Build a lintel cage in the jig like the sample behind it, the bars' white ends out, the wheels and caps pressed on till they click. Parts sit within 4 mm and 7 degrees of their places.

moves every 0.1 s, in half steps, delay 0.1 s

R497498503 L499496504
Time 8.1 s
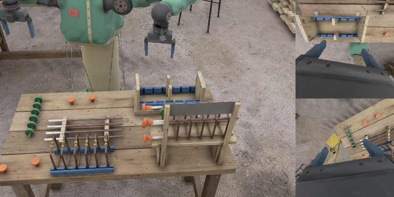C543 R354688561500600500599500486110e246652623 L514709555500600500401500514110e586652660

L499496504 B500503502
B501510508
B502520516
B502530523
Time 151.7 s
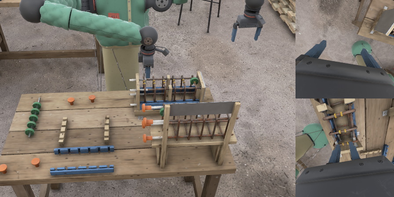C543 R498734548501600500507500400029e377652559 L623707590500600500401500487110e647666714

R394500494e412512518
R390502494e408516522
R390506494500500500504e408518526
R390510496e411524528
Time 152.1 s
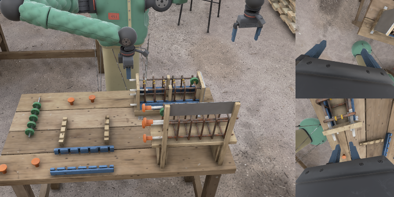C543 R474734547501600500507500400029e354653564 L623707590500600500401500487110e647666714

R396512496e417524530
R396516496e417524534
R396518498e421528536
R394520498e419532540
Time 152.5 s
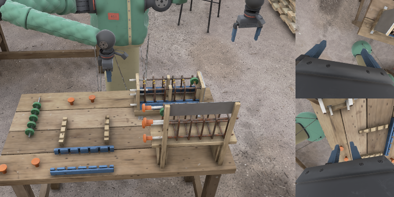C543 R451738546501600500507500400033e332657573 L623707590500600500401500487110e647666714

R396522498e425534541
R398524500e425534545
R396524498e427536549
R396524498e427536553
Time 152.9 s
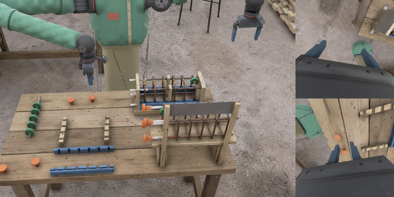C543 R429744545501600500507500400033e313664584 L623707590500600500401500487110e647666714

R394526498e429536557
R396526500e435538557
R398526498e441540557
R396526498e443540561
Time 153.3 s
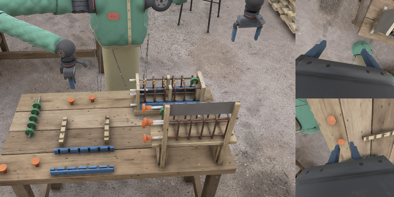C543 R406750544501600500508500400033e296672598 L623707590500600500401500487110e647666714

R398524498e449538561
R396526500e447538567
R396528498500500500500e453540565
R398530498e459536563
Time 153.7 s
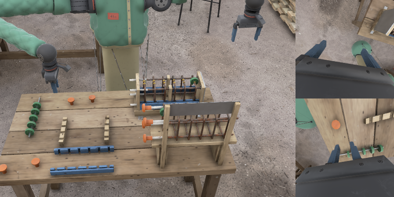C543 R383756544501600500508500400033e282681614 L623707590500600500401500487110e647666714

R410534498
R422536498
R436536499
R448538499
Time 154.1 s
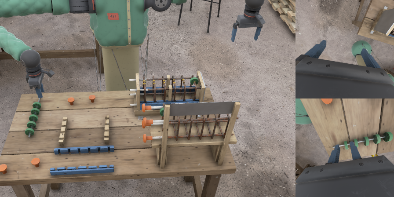C543 R364764543501600500508500400033e274690628 L623707590500600500401500487110e647666714

R462532499
R476522500
R486512502
R494504502
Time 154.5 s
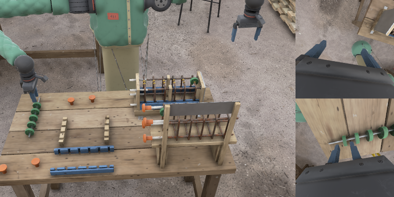C543 R357771543501600500507500400033e271694633 L623707590500600500401500487110e647666714

R498500500
R498498500
hold
hold
hold
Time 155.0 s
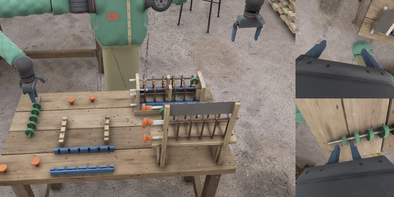C543 R356771542501600500507500400033e271694634 L623707590500600500401500487110e647666714

hold
hold
R502498502
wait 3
R498508502
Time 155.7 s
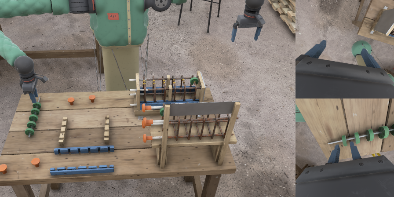C543 R357771542501600500507500400033e271694634 L623707590500600500401500487110e647666714

R498520502
R498528502e506496486
R498532502
R500524502
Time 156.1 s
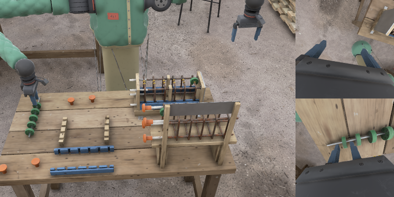C543 R356776542501600500508500400033e271694633 L623707590500600500401500487110e647666714

R498516502
R498508502
R498502502
R500500502
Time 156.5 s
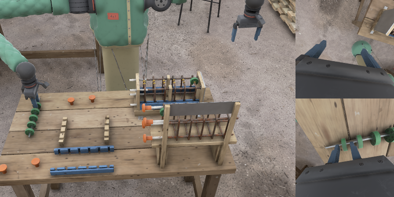C543 R356780542501600500507500400033e272695632 L623707590500600500401500487110e647666714

R500498502500498502468
hold
R500498502498500500500
R498498502
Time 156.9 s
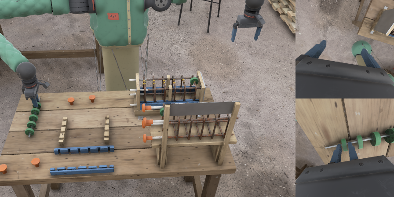C543 R357780542500600500508500400013e272695632 L623707590500600500401500487110e647666714

hold
hold
R500496502
R500482502
R502466502
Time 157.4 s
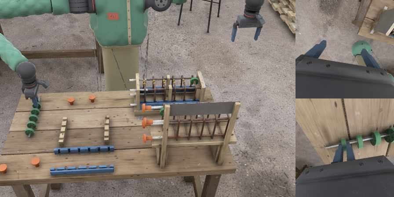C543 R356780543500600499508499400012e272695632 L623707590500600500401500487110e647666714

R514450502
R530442503
R552440505e519466462
R570448505
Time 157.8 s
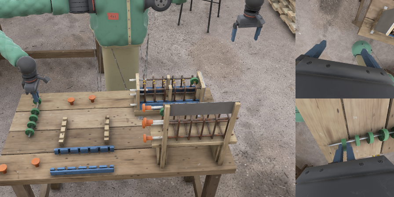C543 R360770543500600499508499400012e272693631 L623707590500600500401500487110e647666714

R588452504
R596458506
R596462506e547460425
R600462506e554456421
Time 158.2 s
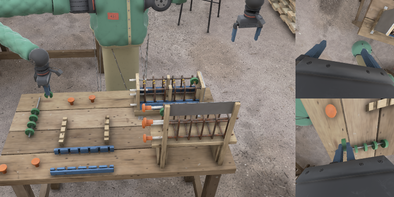C543 R378760543500600499508499400012e279685619 L623707590500600500401500487110e647666714

R602462508e562456419
R600464506e566458421
R600462506e567460425
R598462506e573462427
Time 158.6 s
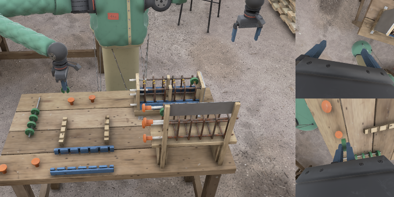C543 R401752544500600499508500400012e291676603 L623707590500600500401500487110e647666714

R598464506e575462430
R598464506e579464432
R596462506e581466436
R598462506e585466438
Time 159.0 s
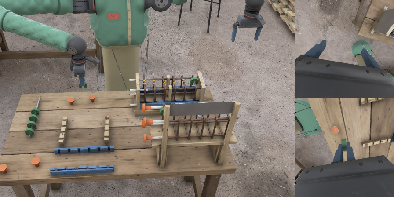C543 R423745545500600499508499400012e307667589 L623708590500600500401500487110e647666714

R598464506e589468442
R600464506e595468444
R598466506e593470450
R600468506e597474452
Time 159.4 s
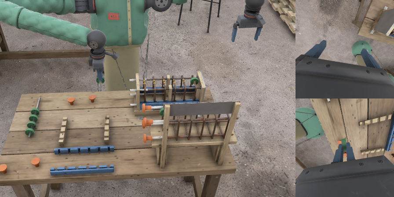C543 R446737546500600500508500400012e325658577 L623708590500600500401500487110e647666714

R602472508e601478454
R602478508e603484456
R602484508e605488460
R604488510e609492462
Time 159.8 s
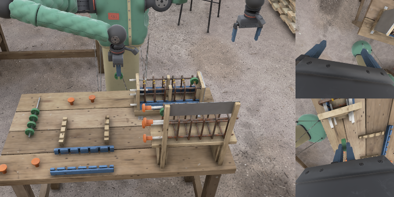C543 R469731547500600499508500400012e346652568 L623707590500600500401500487110e647666714

R602490510500500498500e607496468
R604492510e611496472
R602496510
R604496510
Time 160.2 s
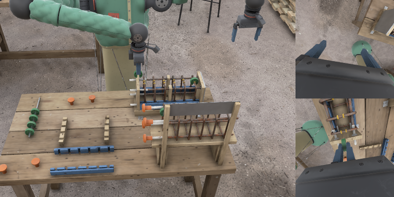C543 R493730549500600500508500400012e369649562 L623708590500600500401500487110e647666714

R604498510
R606498510e618508488
R604496510
R602496510
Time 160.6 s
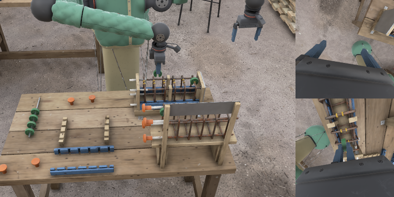C543 R517730551500600500508500400012e392649558 L623707590500600500401500487110e647666714

R598498510
R588500508
R572506507e586518504
R548512505
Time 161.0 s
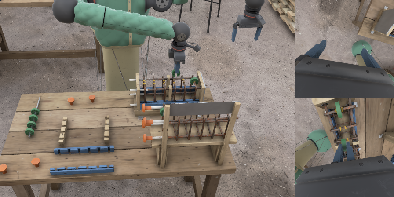C543 R539730552500600500508500400012e413652558 L623707590500600500401500487110e647665714

R528514505
R512514504
R502508502
R500504502
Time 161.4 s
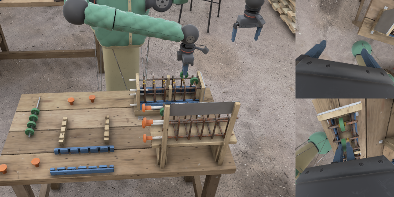C543 R547734553500600500508500400012e421653559 L623707590500600500401500487110e647665714

hold
R498500502
hold
hold
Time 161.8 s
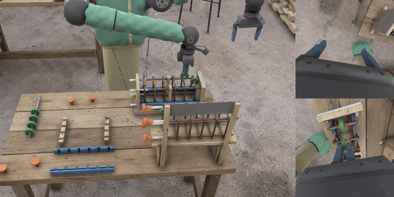C543 R547735553500600500508500400012e422654559 L623707590500600500401500487110e647665714

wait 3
R496496504
hold
R496496502
hold
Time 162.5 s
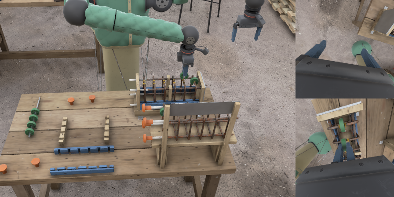C543 R547735553500600500508500400012e422654559 L623707590500600500401500487110e647665714

hold
R498502500
R498508498
R498514498
R498516498
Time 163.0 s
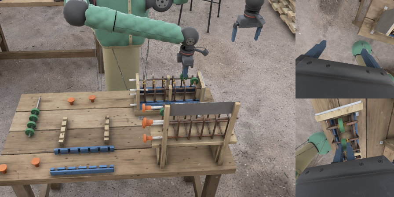C543 R547736553500600500508500400012e422655559 L623707590500600500401500487110e647665714

R498516500
R496516500
R496512500500500500500
R498506500
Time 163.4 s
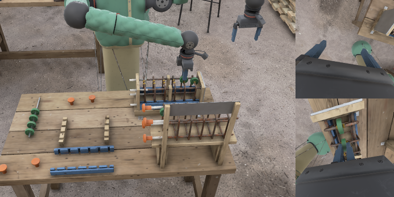C543 R547741552500600500508500400012e422657558 L623707590500600500401500487110e647665714

R498502502
hold
hold
hold
R500504502
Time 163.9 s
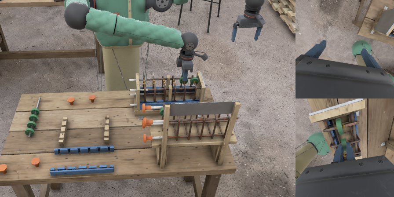C543 R547742552500600500508500400012e422658558 L623707590500600500401500487110e647665714

R504510502
R504516502
R502518502
R500522502
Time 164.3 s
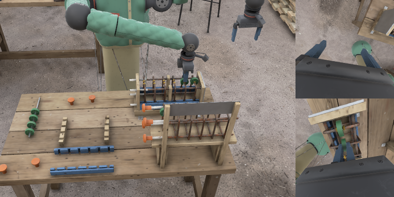C543 R548743552500600500508500400012e423659557 L623707590500600500401500487110e647665714

R500526502
R500526502
hold
hold
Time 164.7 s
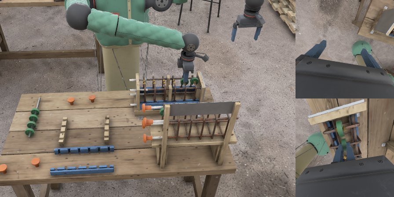C543 R548743552500600500508500400012e424659557 L623707590500600500401500487110e647665714

hold
R498520502
R498512502
R498508502
R498504502
R498502502
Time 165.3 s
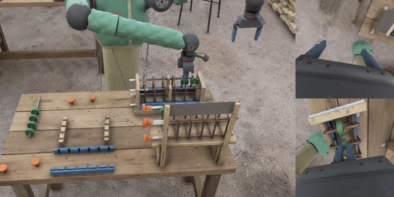C543 R548743552499600500508500400012e424659557 L623708590500600500401500487110e647665714

R498500502
hold
hold
R496496502500500500500
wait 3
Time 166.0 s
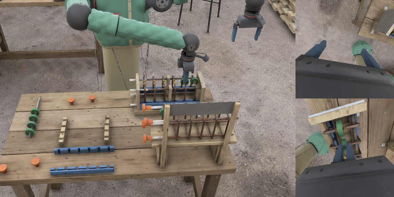C543 R548743552499600500508500400012e424659558 L623707590500600500401500487110e647665714

R498496502500500500517
hold
hold
hold
hold
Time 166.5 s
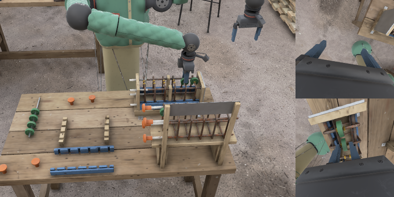C543 R548743552499600500508500400029e424659558 L623707590500600500401500487110e647665714

hold
R496492502
R496482502500500498500
R486470500
R464462499
R442462497
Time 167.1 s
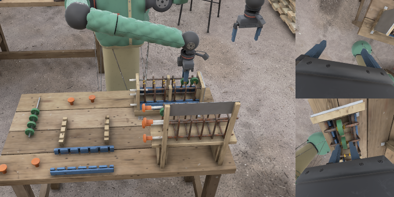C543 R547740552500600500508500400029e422657558 L623707590500600500401500487110e647665714

R420470496
R404480496
R398488494e420496496
R396494494e418496500
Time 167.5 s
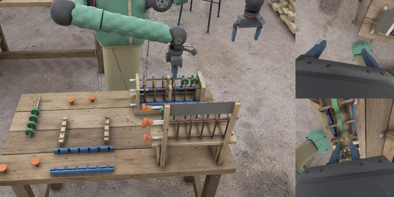C543 R531734551500600500508500400029e405653557 L623707590500600500401500487110e647665714

R396496494e414502502
R396496494e414506504
R392496494e410504508
R392496496
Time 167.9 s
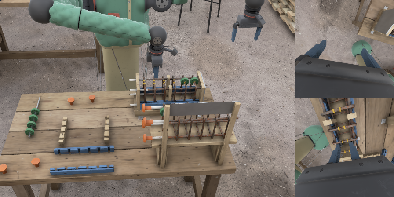C543 R508733549500600500508500400029e383652558 L623707590500600500401500487110e647666714

R392498494
R394500492
R392502492e410514522
R392504494502500502504e412512526
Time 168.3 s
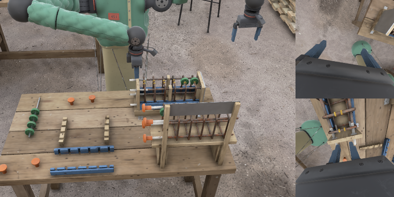C543 R484734547500600500508500400029e360653562 L623707590500600500401500487110e647666714

R394506492e414520526
R396510490500500500500e417526528
R396516490e419526532
R394518490e417528536
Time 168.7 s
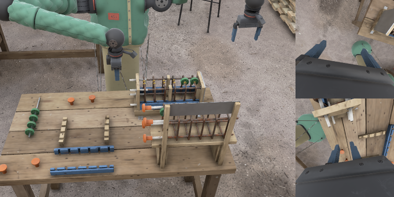C543 R461736545500600500508500400033e339656570 L623707590500600500401500487110e647666714

R398520490e425530536
R396522488e425532539
R396524488e425534543
R396524488e429536545
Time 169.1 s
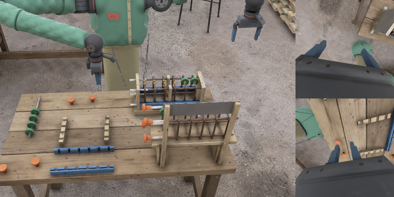C543 R438740542500600500508500400033e319662580 L623707590500600500401500487110e647666714

R396526488e435536545
R396524488e439534547
R396524488e439532551
R398524488
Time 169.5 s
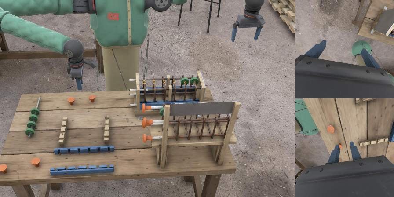C543 R416746539500600500508500400033e302670592 L623707590500600500401500487110e647666714

R398526488
R396526488500502500500
R396526486e455532553
R396526488e461528551
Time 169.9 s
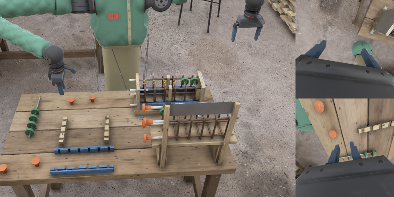C543 R393753536501600500508500400033e288679606 L623707590500600500401500487110e647666714

R402528490e465530547
R408532490e471526543
R420534492
R432536493
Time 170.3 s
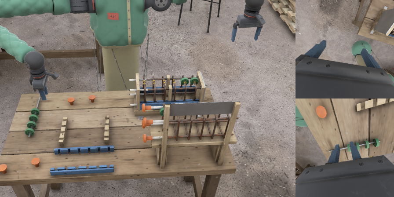C543 R372759534501600500507500400033e279685618 L623707590500600500401500487110e647666714

R446538495
R458534497
R472524499
R484514500
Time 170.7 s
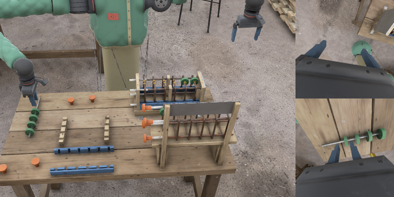C543 R359768532501600500507500400033e276690624 L623707590500600500401500487110e647666714

R492506502
hold
R498498502
hold
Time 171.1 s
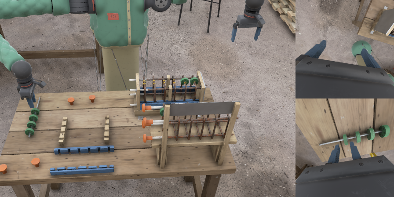C543 R357770532500600500507500400033e275691626 L623707590500600500401500487110e647666714

hold
hold
hold
R500498502
R502498502
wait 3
R498510500e508490484
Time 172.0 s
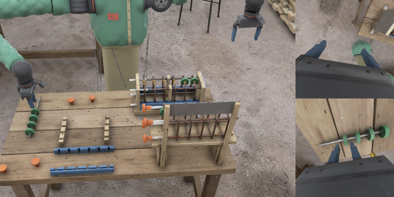C543 R357770532500600500507500400033e275691625 L623707590500600500401500487110e647666714

R498522500
R498532498
R498538498500498500500
R498528500
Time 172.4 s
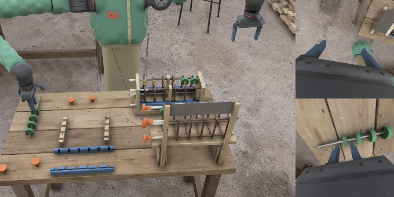C543 R357775531500600500507500400033e276691624 L623707590500600500401500487110e647666714

R498518500498500500500
R500508502
R500504502
hold
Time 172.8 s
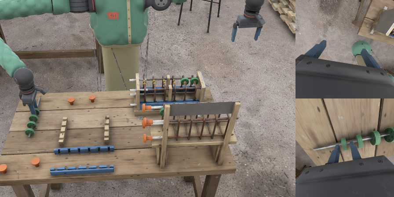C543 R357780531500600500508500400033e276692623 L623707590500600500401500487110e647666714

hold
R500496502500500500468
hold
R498498502
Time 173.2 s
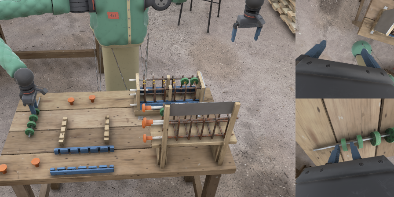C543 R357780531500600500508500400031e276692623 L623707590500600500401500487110e647666714

hold
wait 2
R500496502
R500482502
R502466502
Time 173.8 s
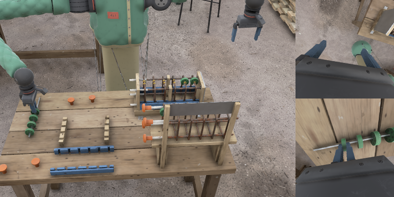C543 R357780531500600500508500400012e276692623 L623707590500600500401500487110e647666714

R512452504
R528440505e512478482
R550440509e519468470
R572446511
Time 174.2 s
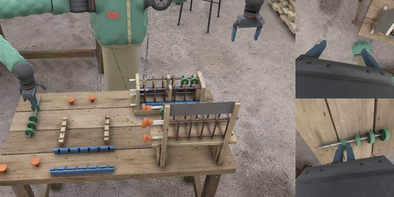C543 R360771531500600500508500400012e276690623 L623707590500600500401500487110e647666714

R584454512
R594458514
R598462516e545468435
R598464516e549462435
